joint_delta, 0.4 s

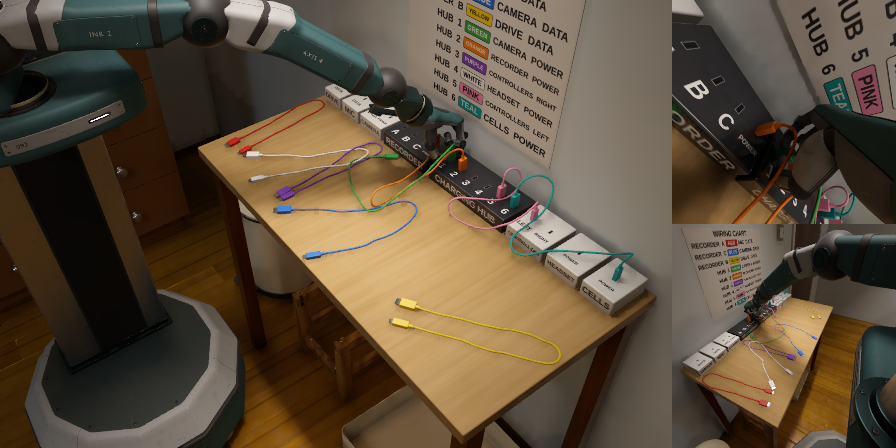R joints -65 85 41 9 -29, 398 713 42, 34 5 -94, 4 100 7, 5, tips 16 33 106, 20 60 109, 7 45 61. Torso joints 698. Base. Camera 1191 -76 897, -62 39 -68, 57 82 -5

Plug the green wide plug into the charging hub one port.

R494481530488501506t501494500i498508499m500498511 B500500500
